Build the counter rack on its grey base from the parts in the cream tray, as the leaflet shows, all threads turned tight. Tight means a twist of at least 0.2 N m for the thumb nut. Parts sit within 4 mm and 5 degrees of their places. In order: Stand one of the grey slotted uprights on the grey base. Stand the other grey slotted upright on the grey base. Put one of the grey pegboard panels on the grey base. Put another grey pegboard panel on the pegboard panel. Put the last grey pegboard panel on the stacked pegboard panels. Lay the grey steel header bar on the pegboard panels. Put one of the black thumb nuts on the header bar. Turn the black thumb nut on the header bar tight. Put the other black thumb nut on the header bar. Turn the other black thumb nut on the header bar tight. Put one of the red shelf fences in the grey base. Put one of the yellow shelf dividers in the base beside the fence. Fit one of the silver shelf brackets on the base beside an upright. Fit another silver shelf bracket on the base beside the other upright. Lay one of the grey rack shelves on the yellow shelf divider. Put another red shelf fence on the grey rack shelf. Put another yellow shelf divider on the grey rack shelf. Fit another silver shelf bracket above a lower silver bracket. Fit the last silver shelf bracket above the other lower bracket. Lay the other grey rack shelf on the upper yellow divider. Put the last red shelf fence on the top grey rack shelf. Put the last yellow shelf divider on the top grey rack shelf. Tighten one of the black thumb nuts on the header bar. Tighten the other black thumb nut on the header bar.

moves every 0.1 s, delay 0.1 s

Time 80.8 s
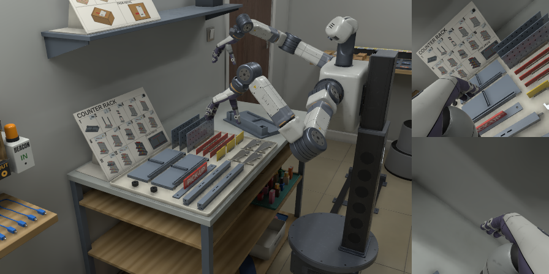C524 R522616756500600500413500549096t515488623i521606624m504606625r487607622l472604602e610598783 L517637607500600500587500451096t515512623i521394624m504394625r487393622l472396602e587644560

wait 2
Ri501500500r500489501l500498501
Ri502500500m501500500r500458494l502476507
Ri502500500m502500500r502437467l506446496
Rm502500500r503450448l507439468
Rl505462455
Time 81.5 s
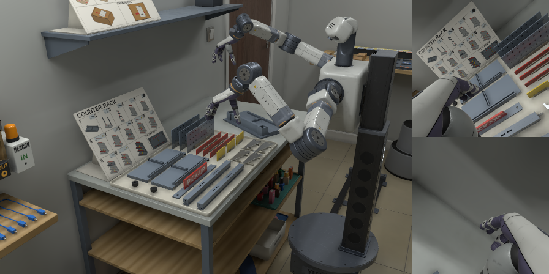C524 R522616756500600500413500549096t515488623i523605624m505606625r488562613l474576609e610598783 L517637607500600500587500451096t515512623i521394624m504394625r487393622l472396602e587644560

Rl501489465
Rl500500486
Rr500501495l501500495
Rl501501497 B500501504
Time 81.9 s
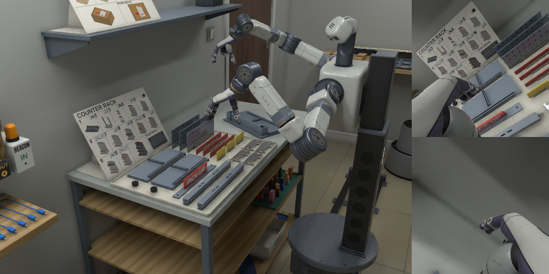C524 R522616756500600500413500549096t515488623i523606624m506606625r490539571l478538563e610598783 L517637607500600500587500451096t515512623i521394624m504394625r487393622l472396602e587644560

Rr500500498l501500499 B500505513
Rr500500499l500501499 B500509526
B500514539
B501518550
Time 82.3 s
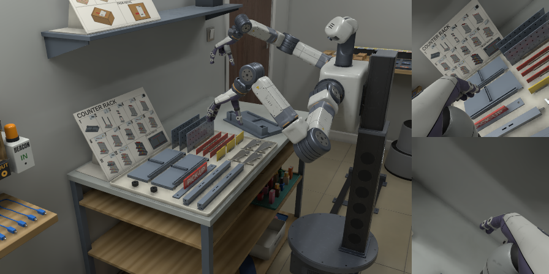C524 R518616750500600500411500546096t515488623i523606624m506606625r490540567l479538561e606598779 L519636601500600500589500454096t515512623i521394624m504394625r487393622l472396602e590644556

B502522559
B503525568
B504528574
B506528577
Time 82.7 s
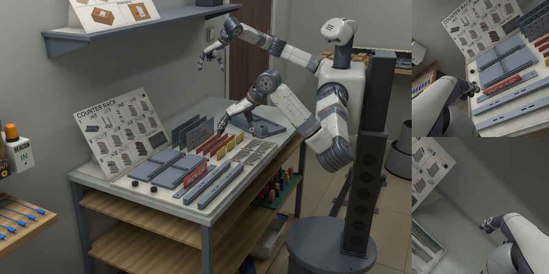C524 R503616716500600500405500530096t515488623i523606624m506606625r490540566l479539560e584598761 L529637569500600500595500470096t515512623i521394624m504394625r487393622l472396602e607644538

B508528578
B509527577
B510525573
B510522567
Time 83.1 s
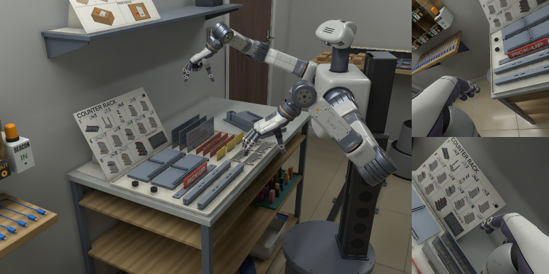C524 R490616669500600500400500508096t515488623i523606624m506606625r490540566l479539560e559598731 L549637532500600500600500492096t515512623i521394624m504394625r487393622l472396602e632644520

B510519558
B509515548
B507511536
B505507525
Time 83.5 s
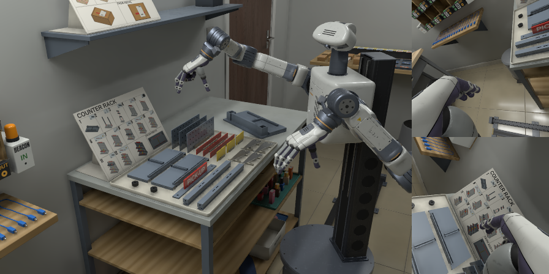C524 R486616629500600500401500489096t515488623i523606624m506606625r490540566l479539560e541598702 L570637506500600500599500511096t515512623i521394624m504394625r487393622l472396602e655644509

B502503512
hold
hold
hold
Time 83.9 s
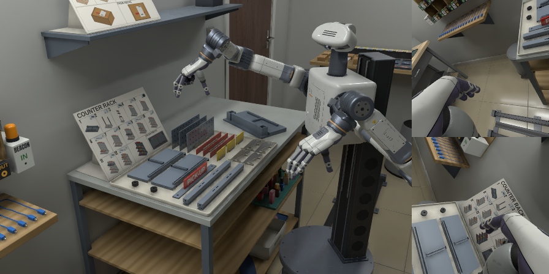C524 R486616623500600500401500486096t515488623i523606624m506606625r490540566l479539560e539598699 L574637502500600500599500515096t515512623i521394624m504394625r487393622l472396602e658644509

hold
hold
hold
hold
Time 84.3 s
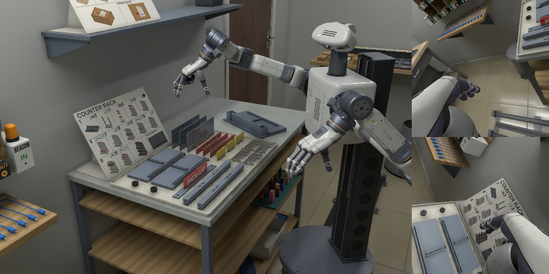C524 R486616623500600500401500486096t515488623i523606624m506606625r490540566l479539560e539598699 L574637503500600500599500514096t515512623i521394624m504394625r487393622l472396602e658644509

R501505497499502499500t500503501i500496501m500496500
R503511492499504498500t500512501i500485501m500488500
R506522485498507496500m500488500
R509531478497511495500t500512500i501489500m500488500
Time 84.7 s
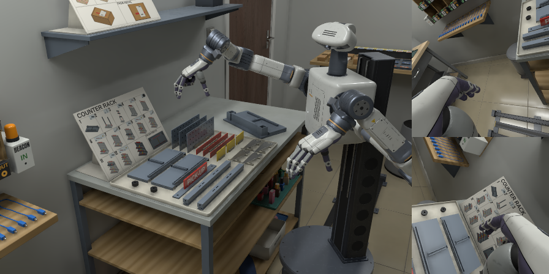C524 R487617622501600499401501488093t515492624i523599626m506601625r490540566l479539560e539599698 L574637503500600500599500514096t515512623i521394624m504394625r487393622l472396602e658644509

R511542473495514495500t500511500i501489500m500488500
R512548470494517496500t500513500i500488500m500488500
R513553470493518498500t500513500i500489500m500488500
R513554471493518500500t500511500i500490500m500488500
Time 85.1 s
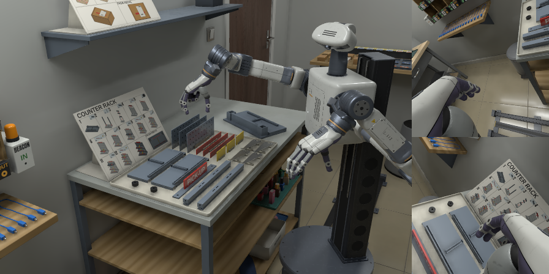C524 R491632612507599492400507506060t515508624i524582626m506585625r490540566l479539560e538606691 L574637503500600500599500514096t515512623i521394624m504394625r487393622l472396602e658644509

R512554473493517502500t500509500i500495500m500495500
R512554475493516504500t500502500i500496500m500495500
R512554476493515506500t500503500
R512553477493514506500i500497499m500497499l500500499
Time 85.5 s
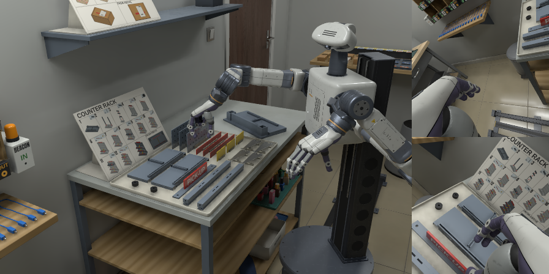C524 R496654601502598482404507528039t515519624i524573626m506575625r490540566l479539560e537616684 L574637503500600500599500514096t515512623i521394624m504394625r487393622l472396602e658644509

R511550479493512506500t501511498i499494499m500494498r500500497l500500498
R510544482493510506500t500501500i500501500m501500500r500500499l500501500
R508535487494508506500m500501501r500500501l500500501
R506527490496506505500l500500501
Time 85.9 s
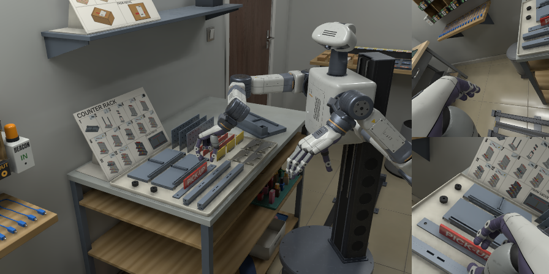C524 R500673592490596473410502543028t516526624i523569625m506570624r490540565l479539559e538627677 L574637503500600500599500514096t515512623i521394624m504394625r487393622l472396602e658644509

R504518493498504503500i500501500r500500501
R502511496499503501500
hold
hold
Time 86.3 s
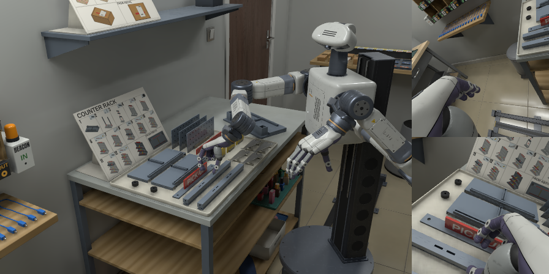C524 R501682589483594471413500549035t515522624i524572625m506572625r490540566l479539560e539632673 L574637503500600500599500514096t515512623i521394624m504394625r487393622l472396602e658644509

hold
R500504500
R501509500
R501515500
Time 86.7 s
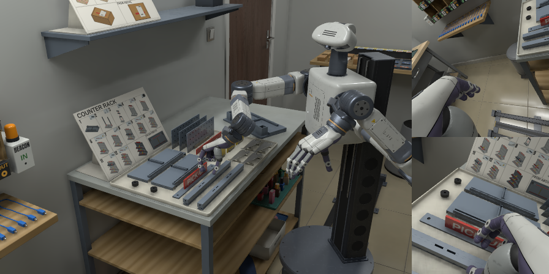C524 R501683589483594471413500550035t515521624i524572625m506572625r490540566l479539560e539632673 L574637503500600500599500514096t515512623i521394624m504394625r487393622l472396602e658644509

R501518500
R501519500
R500517500
R500512500
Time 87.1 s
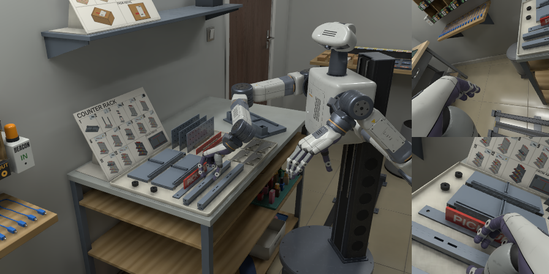C524 R502690589483594471413500550035t515521624i524572625m506572625r490540566l479539560e539635673 L574637503500600500599500514096t515512623i521394624m504394625r487393622l472396602e658644509

R500508501
R500504501
hold
hold
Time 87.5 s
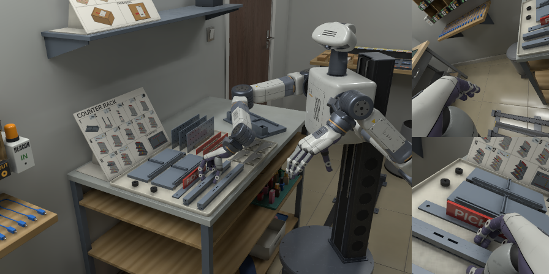C524 R502693589483594471413500550035t515521624i524572625m506572625r490540566l479539560e540637673 L574637503500600500599500514096t515512623i521394624m504394625r487393622l472396602e658644509

hold
Rt500506500i500495500m500495500
hold
Ri500495500m500495500
Rt500505500i500495500m500495500
Rt500504500i500495500m500495500
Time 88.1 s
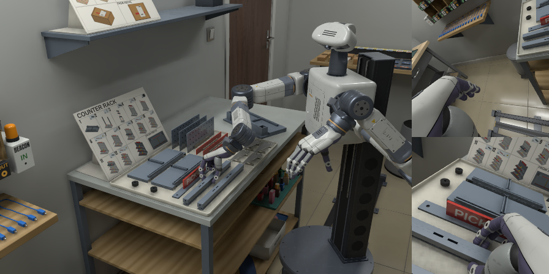C524 R502692589483594471413500550024t515527624i524567625m506567625r490540566l479539560e539637673 L574637503500600500599500514096t515512623i521394624m504394625r487393622l472396602e658644509

Rt500504500i500495500m500495500
Rt500499500i500495500m500499500
Rt500507498i500497499m500497498r500500499
Rt502519494i499493497m500492496r500500497l500500498
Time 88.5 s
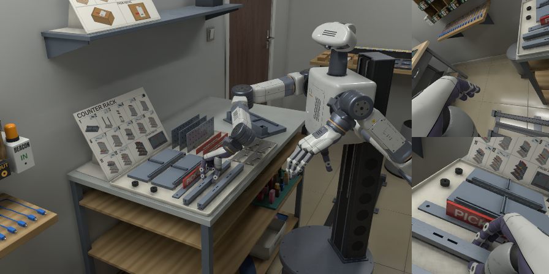C524 R502692589483594471413500550020t515528625i524562626m506563626r490540566l479539560e539637673 L574637503500600500599500514096t515512623i521394624m504394625r487393622l472396602e658644509

Rt503530488i498488495m500487494l501500497
Rt503531487i498486495m499486494r500500497
Rr500500497l501501497
Rt503529488i497486495r500500497
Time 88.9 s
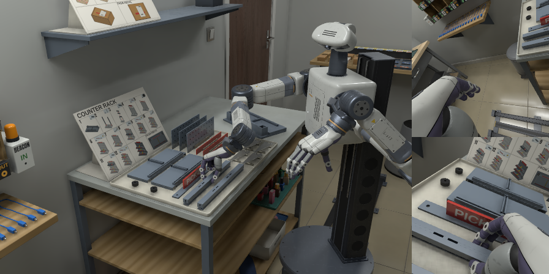C524 R502693589483594471413500550016t515531624i524562625m506562625r490540563l479539557e539637673 L574637503500600500599500514096t515512623i521394624m504394625r487393622l472396602e658644509

Rr500500497l500500498
Rr500500497l500500498
hold
R500497500r500501498l500501498
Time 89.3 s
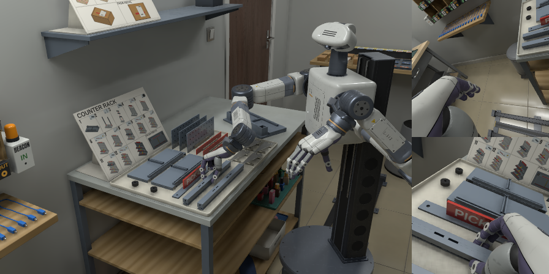C524 R502692589483594471413500550016t515531624i523563625m505562625r491540559l479540554e540637673 L574637503500600500599500514096t515512623i521394624m504394625r487393622l472396602e658644509

R500494500
R500487500
R500481500r499501498l500501499
R500477500
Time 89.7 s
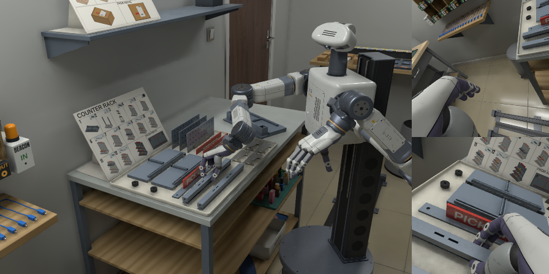C524 R502689589483594471413500550016t515531624i523563625m505562625r491541558l479541552e539636673 L574637503500600500599500514096t515512623i521394624m504394625r487393622l472396602e658644509

R500478500
R501483500r500502499l500501499
R501489500
R500494500
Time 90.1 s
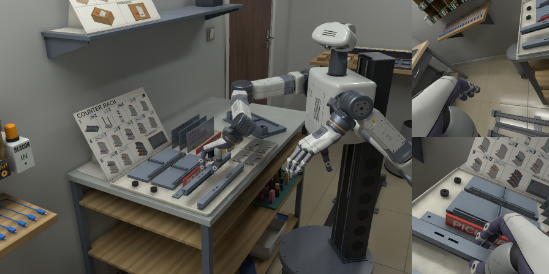C524 R502682589483594471413500550016t515531624i523563625m505562625r490543556l478542551e539631673 L574637503500600500599500514096t515512623i521394624m504394625r487393622l472396602e658644509

hold
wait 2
Rl501498502
hold
Rl501498502
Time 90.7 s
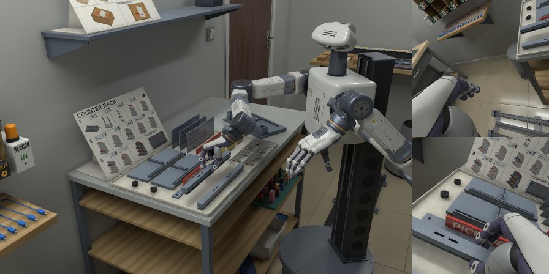C524 R502681589483594471413500550016t515531624i523563625m505562625r490543556l478542551e539631673 L574637503500600500599500514096t515512623i521394624m504394625r487393622l472396602e658644509

Rl502498502
hold
Rl501498501
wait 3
R503498504498501500500
R506496509497502498500
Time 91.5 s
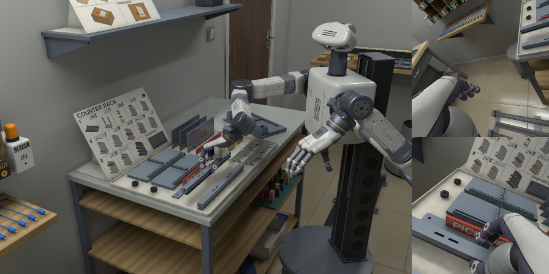C524 R502681589483594471413500550016t515531624i523563625m505562625r490543556l479538554e539631673 L574637503500600500599500514096t515512623i521394624m504394625r487393622l472396602e658644509

R510494519495505496500
R515491528493507494500
R520488537491510492500e491506541
R522485543489511490500e493509546
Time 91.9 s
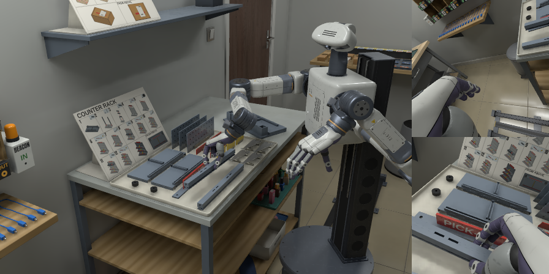C524 R505679595486593465416507554016t515531624i523563625m505562625r490543556l479538554e537631681 L574637502500600500599500514096t515512623i521394624m504394625r487393622l472396602e658644509

R522483546488512489500e495508550
R521481547488513488500e497494552
R520484548488513488500e499492553
R518482546488513488500
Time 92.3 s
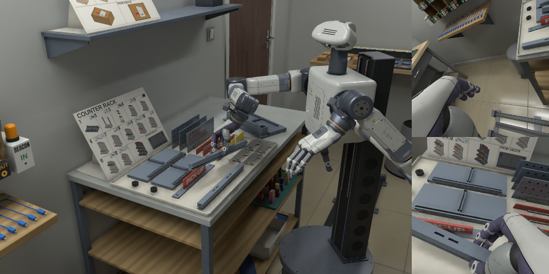C524 R514673612492588453428527564016t515531624i523563625m505563625r490543556l479538554e534633700 L574637503500600500599500514096t515512623i521394624m504394625r487393622l472396602e658643509

R516482547488513488500
R514479546488513487500
R513481546489513487500
R512482545489512487500
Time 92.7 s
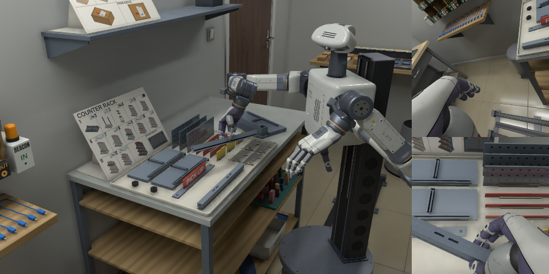C524 R521666629495580440446549569016t515532624i523563625m505563625r490543556l479538554e537633720 L574637503500600500599500515096t515512623i521394624m504394625r487393622l472396602e657644508

R510482544489513487500
R509482544489513487500
R508483543489513487500
R507483543489513487500
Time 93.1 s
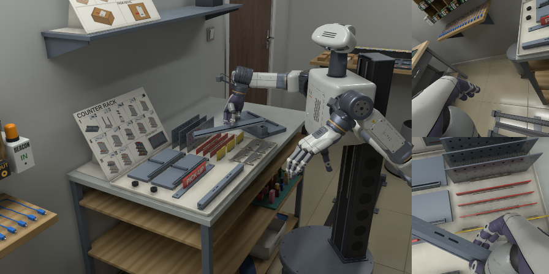C524 R525659646497571429468566568016t515532624i523563625m505563625r490543556l479538554e544634739 L574637503500600500599500514096t515512623i521394624m504394625r487393622l472396602e657644509

R507484542490513487500
R506484541490512487500
R505484541490512487500
R505485540490513487500
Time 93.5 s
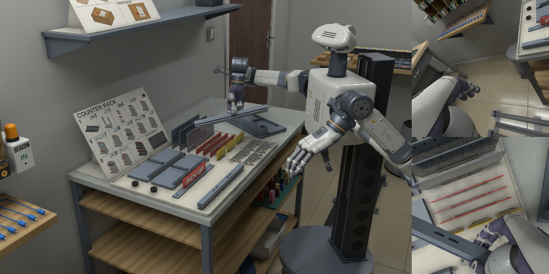C524 R528651665494559420496580559016t515532624i523563625m505563625r490543556l479538554e558635760 L574637503500600500599500514096t515512623i521394624m504394625r487393622l472396602e657644509

R504485539490513487500
R504486539490513487500e538494531
R503486538490513487500e538493528
R503488538491513487500e537492524
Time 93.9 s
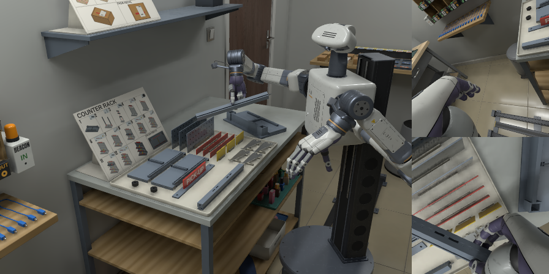C524 R529646678490550414517586548016t515532624i523563625m505563625r490543556l479538554e569634769 L574637503500600500599500514096t515512623i521394624m504394625r487393622l472396602e657644509

R503489537491513487500
R503489537491513487500
R503490536491514487500
R502490535491514487500
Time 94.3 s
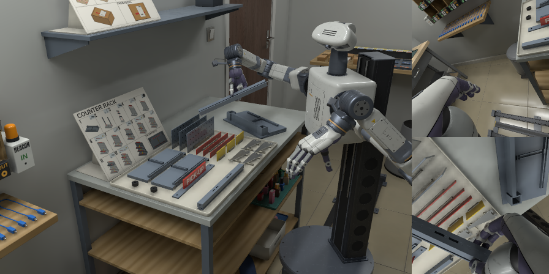C524 R530641693482542411540586532016t515532624i523563625m505563625r490543556l479538554e583631778 L574637503500600500599500514096t515512623i521394624m504394625r487393622l472396602e658644509

R502491534491514487500
R502491534491513488500
R502492533491513488500
R502493533491514487500
